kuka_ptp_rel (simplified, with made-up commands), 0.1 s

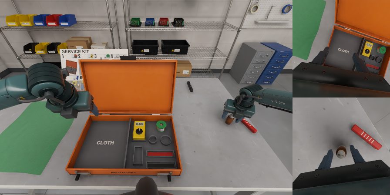R joints 83 50 -112 65 -93 53 -136, 574 -436 36, 22 -11 -97, -42 -91 0, 54. L joints 76 58 -73 126 -115 90 70, 443 224 211, 40 3 -92, 8 -100 0, 76. Torso joints 445. Base. Head 0 40. Camera 114 0 562, 77 0 -64, 0 -100 0

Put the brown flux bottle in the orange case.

R: PTP_REL {A1 -0.05, A2 -0.04, A3 0.01, A4 -0.10, A5 0.05, A6 -0.02, A7 -0.06}
R: GRIP(51.2)
